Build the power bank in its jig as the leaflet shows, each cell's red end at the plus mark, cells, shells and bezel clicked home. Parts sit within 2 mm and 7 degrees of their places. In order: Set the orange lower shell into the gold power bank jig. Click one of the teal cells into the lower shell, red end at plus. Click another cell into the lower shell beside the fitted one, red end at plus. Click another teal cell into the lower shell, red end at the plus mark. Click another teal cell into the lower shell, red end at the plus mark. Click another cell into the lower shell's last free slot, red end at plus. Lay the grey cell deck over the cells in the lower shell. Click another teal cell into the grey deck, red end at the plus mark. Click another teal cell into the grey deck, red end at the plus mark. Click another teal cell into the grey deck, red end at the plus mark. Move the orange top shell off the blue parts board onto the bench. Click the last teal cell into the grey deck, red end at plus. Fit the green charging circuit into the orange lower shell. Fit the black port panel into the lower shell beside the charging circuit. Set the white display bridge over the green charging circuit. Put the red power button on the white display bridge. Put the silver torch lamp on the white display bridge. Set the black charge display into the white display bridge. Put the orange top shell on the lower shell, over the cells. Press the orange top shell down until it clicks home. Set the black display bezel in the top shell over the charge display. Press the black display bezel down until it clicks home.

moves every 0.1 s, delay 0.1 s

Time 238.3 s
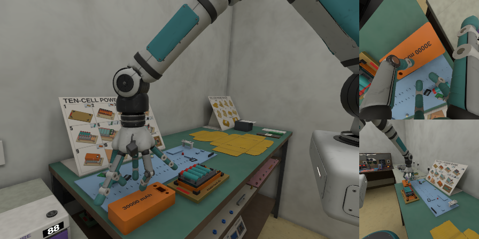C509 R471558362503600498425504566037t500474647i611464631m516521647r484522647l387464630e547431350

R484499515499499499500t500504500m497496500r503496500
R484499514t500504498i502500498m498497498r502497499
R483499515499499499500t500512494i499500500m493491495r506492495l502500502
R483499515t500501500i502499498m499499500r501498500l500500499
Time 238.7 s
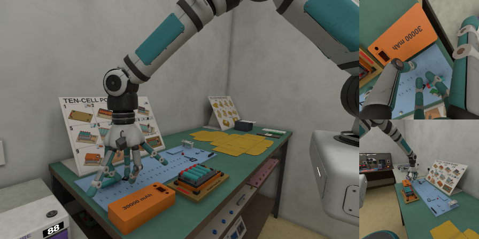C509 R464558367505600497424506565027t500480646i611464631m513517646r487518646l387464630e542437354

R484499515499499499500t500503499i502499498m498497499r502497499l501500500
R484499515498499499500t500494503i503499498m502504502r498502502l498499498
R484499515i503499497
R484499514499500500500
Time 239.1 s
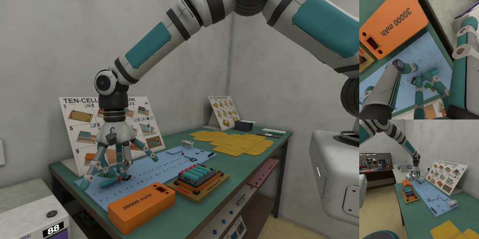C509 R455559375507600494423509564023t500480646i611464631m511516646r488516646l387463629e537444357

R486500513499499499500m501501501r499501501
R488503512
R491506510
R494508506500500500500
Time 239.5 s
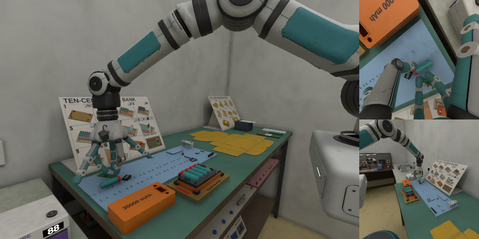C509 R450560380508599493423511563026t500479646i613463629m512517647r487517646l387463629e533451360

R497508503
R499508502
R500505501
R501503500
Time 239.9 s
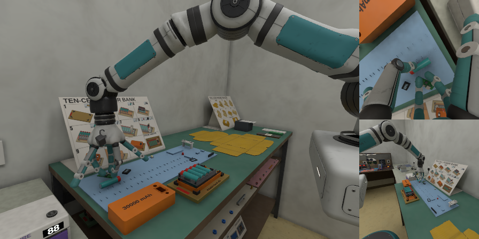C509 R448564381509599493423511563026t500479646i613463629m512517647r487517647l387463629e531454361

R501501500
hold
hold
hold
